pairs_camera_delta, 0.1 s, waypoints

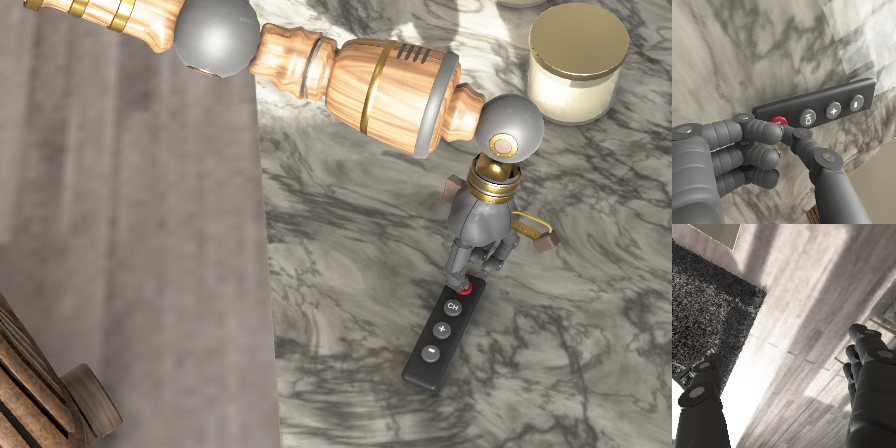R -641 590 862, 4 56 82, 81 -51 30, 126, tips 0 -75 145, 23 74 147, 0 74 147, -23 74 147. L 157 67 1393, -15 74 65, -61 45 -65, 0, tips 0 0 145, 23 -11 109, 0 -12 108, -23 -11 109. Camera 1232, -4 -56 -82

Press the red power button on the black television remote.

R: position x=+2 y=+0 z=+0 rotation rx=+0.0 ry=-0.1 rz=+0.1 | L: position x=-1 y=-9 z=-10 rotation rx=+0.3 ry=-0.3 rz=+0.1 thumb thumb_x=+0 thumb_y=+0 thumb_z=+0 index index_x=+0 index_y=+0 index_z=+0 middle middle_x=+0 middle_y=-1 middle_z=+2 ring ring_x=+0 ring_y=+0 ring_z=+0
